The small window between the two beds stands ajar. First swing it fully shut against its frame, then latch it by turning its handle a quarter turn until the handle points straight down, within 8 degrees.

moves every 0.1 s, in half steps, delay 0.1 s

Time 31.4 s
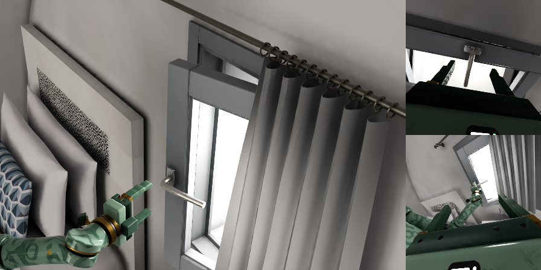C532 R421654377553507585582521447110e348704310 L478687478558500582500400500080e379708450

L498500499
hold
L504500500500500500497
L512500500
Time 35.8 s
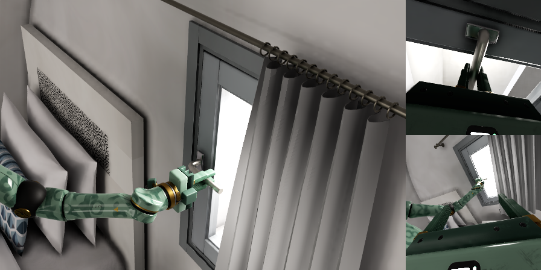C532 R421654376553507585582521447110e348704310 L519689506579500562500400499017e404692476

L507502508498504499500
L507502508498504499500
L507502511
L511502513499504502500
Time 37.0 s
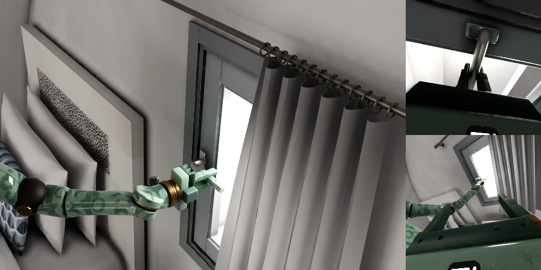C532 R421654376553507585582521447110e348704310 L520689507581500559500400499017e404692478

L501512505513502510500
L500520507522500517500
L500524509528500520500
L499524511530500524500
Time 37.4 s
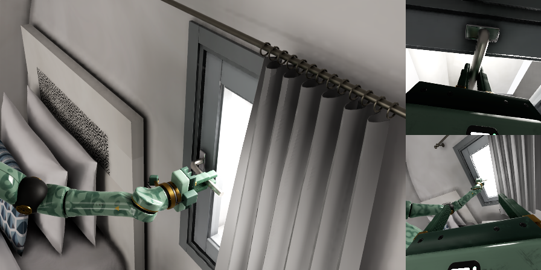C532 R421654376553507585582521447110e348704310 L520691507581500559508401488017e404692479

L498524512530500524500
L498524512530500524500
L497522514531500522500
L496522516531500522500
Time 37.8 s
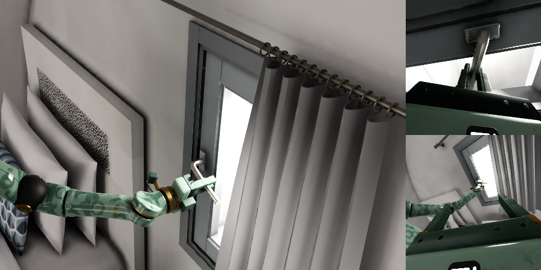C532 R421654376553507585582521447110e348704310 L520696508581500559524409467017e403692481

L495522518530500524500
L495520518530498524500
L494520519530498524500
L493518521531500522500
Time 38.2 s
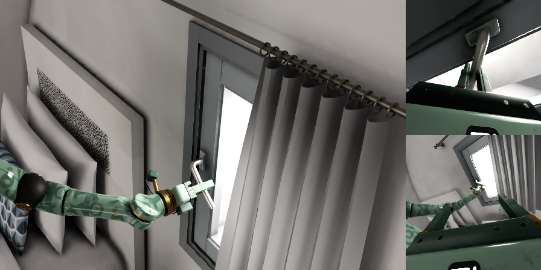C532 R421654376553507585582521447110e348704310 L518700510581500559538423448017e402692483

L493516521531500522500
L492516523529498521500
L492514523529498521500
L489512524530498524500
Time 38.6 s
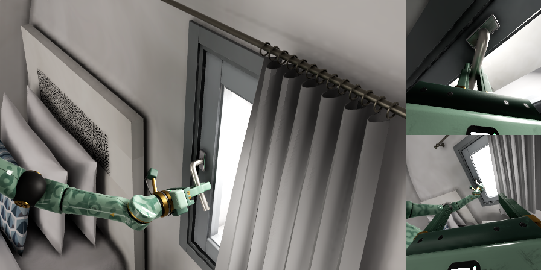C532 R421654376553507585582521447110e348704310 L516703513581500559549443433017e400693486

L489512524530500524500
L489510524531500522500
L491508525531498522500
L488506525531498522500
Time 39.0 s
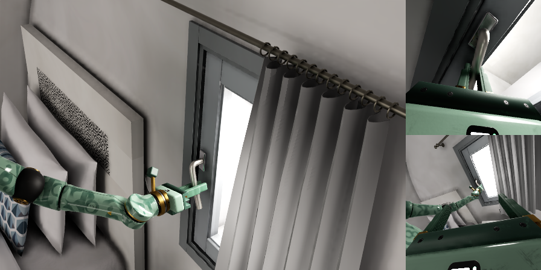C532 R421654376553507585582521447110e348704310 L513705517581500559556468423017e398694490

L488506525531498522500
L489504524528500520500
L491502520522500517500
L496502516516500512500
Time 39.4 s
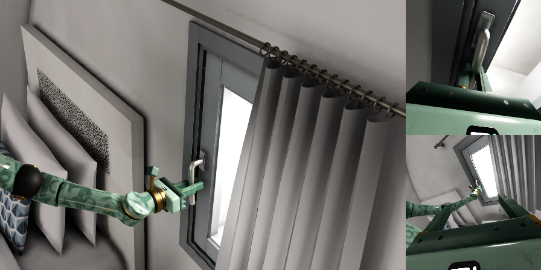C532 R421654376553507585582521447110e348704310 L511706520581500559559493419017e396694494

L498500512509498508500
hold
hold
L500500507503500502500
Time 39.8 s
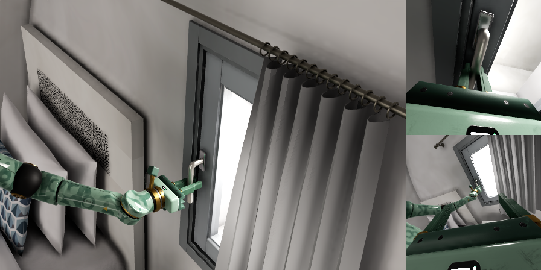C532 R421654376553507585582521447110e348704310 L510706521581500559559500419017e395694495

hold
L499500502500500500500
hold
hold
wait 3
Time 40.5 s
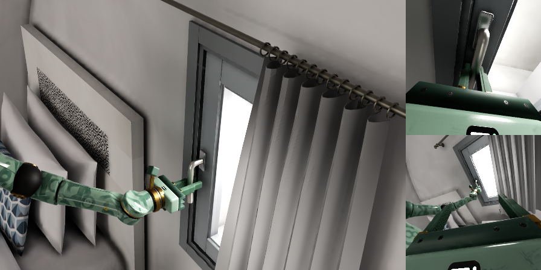C532 R421654376553507585582521447110e348704310 L510706521581500559559499419017e395694495

hold
hold
L500500500500500500527
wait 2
L498498499
hold
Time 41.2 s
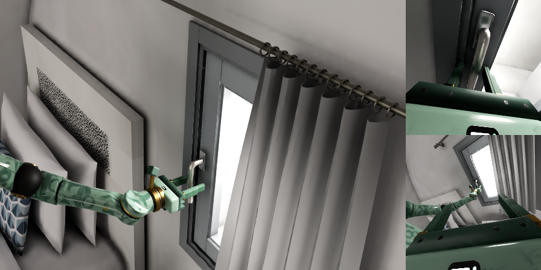C532 R421654377553507585582521447110e348704310 L510706521581500559559499419044e395694495

L490498497502500501500
L482500492503498502514
L464502479
L446500462500500500538
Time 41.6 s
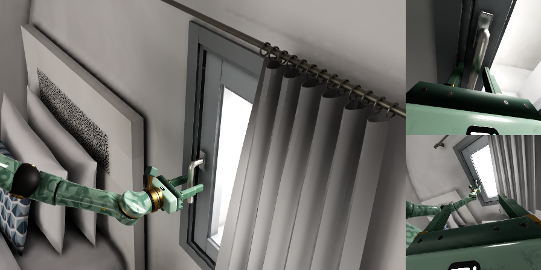C532 R421654376553507585582521447110e348704310 L508706520580500560560501420052e393695496

L430498449
L424498443500500500523
L430498449
L443498458
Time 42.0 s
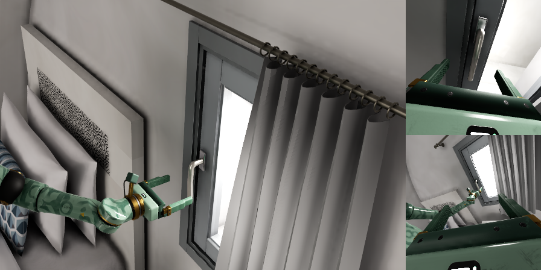C532 R421654377553507585582521447110e348704310 L495706511581501559559501419110e381702497

L460498470
L472498480
L485498489
hold
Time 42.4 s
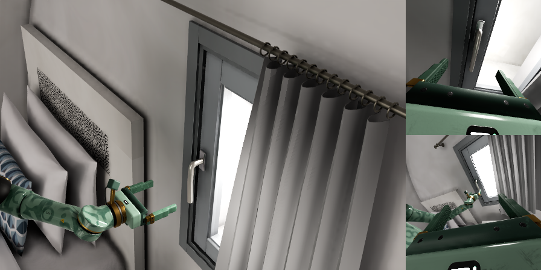C532 R421654377553507585582521447110e348704310 L486706504580501559559501420110e373706495

hold
hold
hold
hold
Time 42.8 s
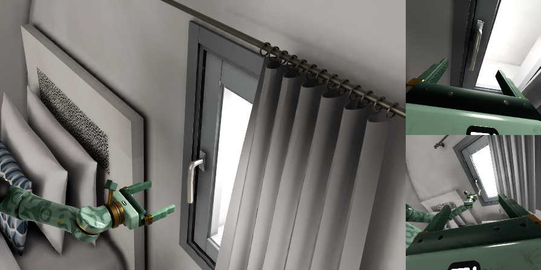C532 R421654377553507585582521447110e348704310 L485706504580501560560501420110e372706495

hold
hold
hold
hold
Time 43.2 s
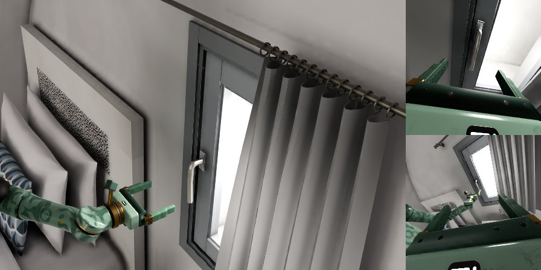C532 R421654377553507585582521447110e348704310 L485706504580501560560501420110e372706495

done
